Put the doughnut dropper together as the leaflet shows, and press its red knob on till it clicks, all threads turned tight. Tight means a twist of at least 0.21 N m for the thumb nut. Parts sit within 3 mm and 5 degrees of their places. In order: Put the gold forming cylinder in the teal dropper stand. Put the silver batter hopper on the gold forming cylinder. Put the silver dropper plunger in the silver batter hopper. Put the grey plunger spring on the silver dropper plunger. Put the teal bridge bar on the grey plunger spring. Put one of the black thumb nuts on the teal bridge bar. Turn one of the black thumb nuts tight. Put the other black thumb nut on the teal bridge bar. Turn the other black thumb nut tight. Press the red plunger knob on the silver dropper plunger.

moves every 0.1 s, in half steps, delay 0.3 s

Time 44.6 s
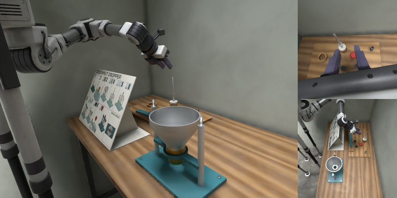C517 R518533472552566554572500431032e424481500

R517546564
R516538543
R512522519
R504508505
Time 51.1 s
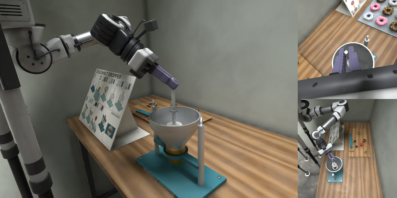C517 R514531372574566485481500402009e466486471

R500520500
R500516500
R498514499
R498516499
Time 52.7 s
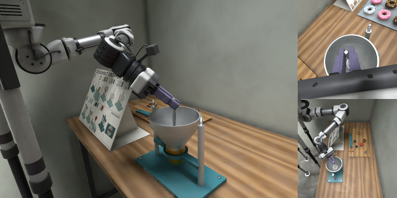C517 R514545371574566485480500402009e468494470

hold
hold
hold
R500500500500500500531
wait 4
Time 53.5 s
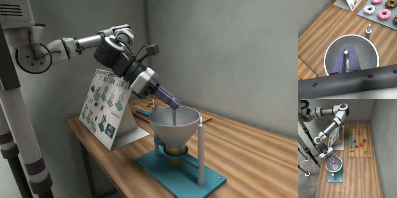C517 R514545371574566486480500402009e469494469

hold
hold
hold
R482486503
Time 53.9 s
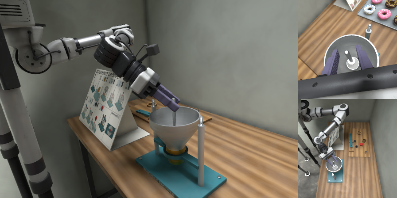C517 R514545371574566486480500402040e469494469

R464472509
R460464516500494500500
R468466523499484502500
R482472534500474500500
R497478547500466500500
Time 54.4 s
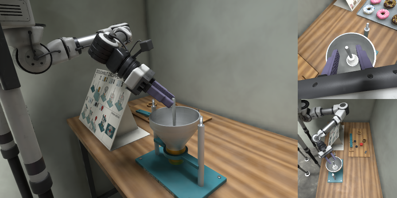C517 R509541373574566486481500402040e468492471

R514482562500464500500
R530484574500462500500e483484516
R540484578502462501500
R542484574502462501500
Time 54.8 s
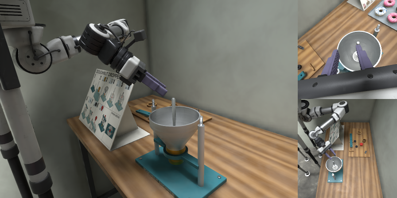C517 R507536381575566500500500400040e467488471

R544488574500462500500
R544498574501464498500
R540512573501464498500
R538524572500462500500
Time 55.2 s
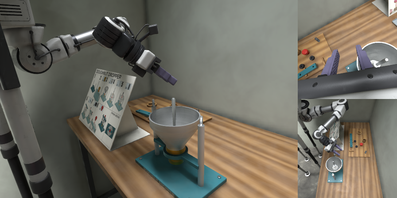C517 R515532396572566521528500404040e463486474

R535534570500462500500e499490497
R531540568503464499500e502478489
R529544564503466499500
R527550563500470500500
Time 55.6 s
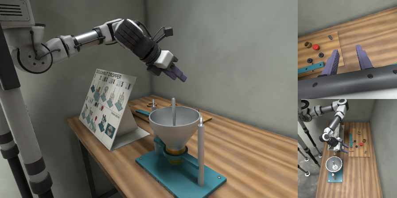C517 R524535412564566539552500415040e462487476

R531558568500482500500
R535564573500492500500
R535568573
R537568571
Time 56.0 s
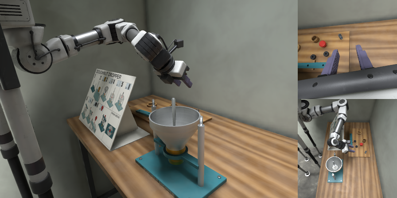C517 R530545426554565553571500429040e463487475

R538572572
R537572571
R535572570
R532568564
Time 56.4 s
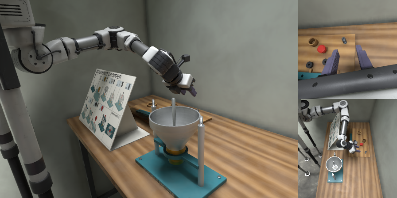C517 R538559441552565555572501431040e460494480

R527558552e493524508
R522544537
R512522519
R503508507
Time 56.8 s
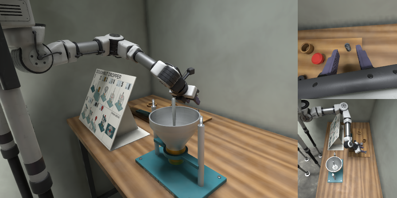C517 R545574455552565555572501431040e457502484

hold
hold
hold
hold
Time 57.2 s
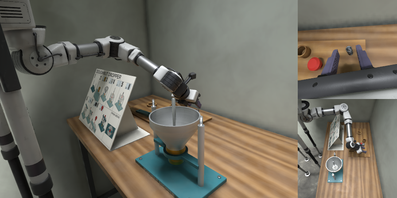C517 R548579459553565554572500430040e457505485

R505512503
R511526509
R515534514
R516536517
R516534517
R513530513
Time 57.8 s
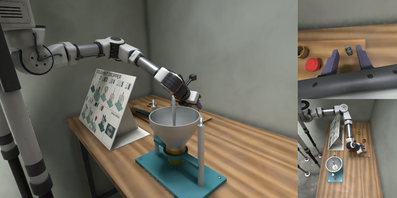C517 R549581460553565554572500430040e457507484

R508516507
hold
R500500500
hold
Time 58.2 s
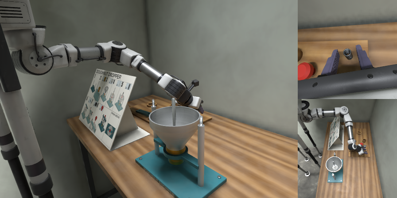C517 R552588463553565554572500430040e458512483

R500500500500498500460
hold
hold
hold
hold
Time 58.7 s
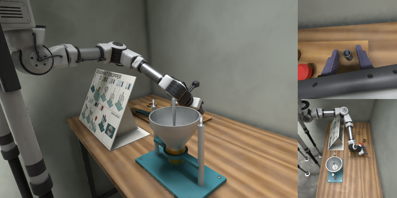C517 R552589463552565555572500431040e458512483

hold
hold
hold
R500484500
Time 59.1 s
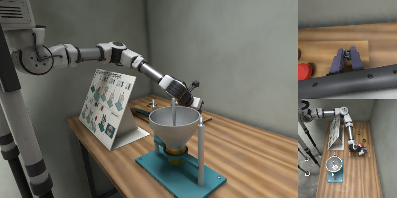C517 R552589463552565555572500431017e458512483

R500466500
R500454500
R498450499
R496438488500502500500e496458502
R488426474e493450503
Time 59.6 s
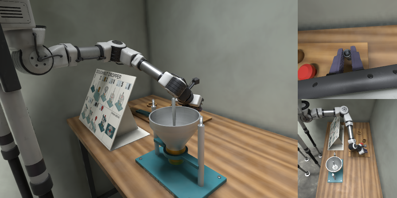C517 R552584463552565555572500431017e458510483

R478424452500506500500e497448498
R472428434500512500500
R470434421500516500500
R466442417500518500500
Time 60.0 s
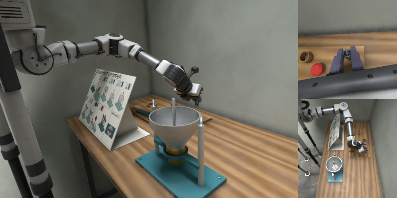C517 R550571459553565554571500430017e456502484

R466446414500520500500
R466448414500522500500
R466448414500522500500e505462484
R464448413500520500500
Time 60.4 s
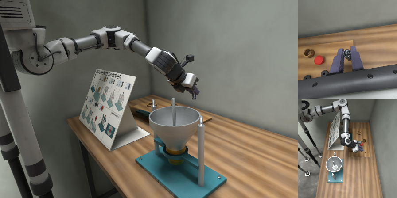C517 R543558443559565547562500422017e456493484

R464448413500520500500
R465450411500520500500
R465450411500520500500
R463450410500520500500
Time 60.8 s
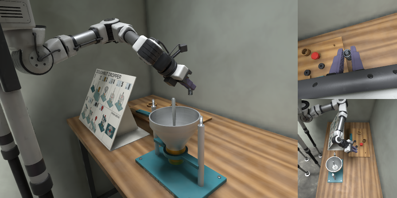C517 R536546424566565538550500413017e457486481

R463454410500520500500e517470468
R464456408500522500500e525492466
R465460407500520500500e534514467
R463466407499518502500e537510454
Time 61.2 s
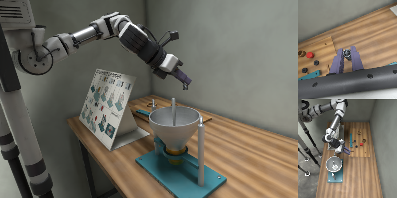C517 R528536406571565528536500407017e460480475

R463474407500514500500
R462484412500508500500
R471504429500504500500
R479518450
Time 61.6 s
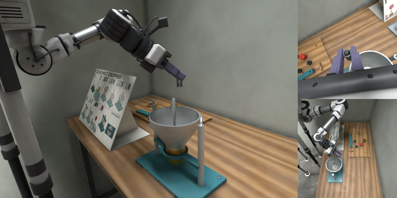C517 R520528386574565517523500403017e466480467

R489516475
hold
hold
R503506499
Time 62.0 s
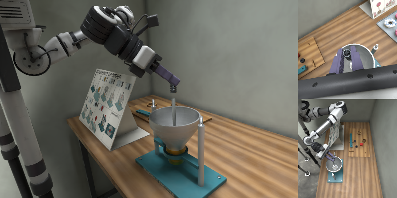C517 R514529373574565515520500402017e473479454

R502514497
R501516498
R500516500
R500516500
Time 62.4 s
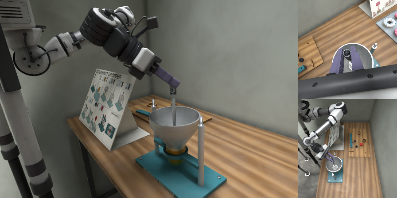C517 R514530372574565515520500402017e474480453

R501520498
R501530498
R500542500
R498552499
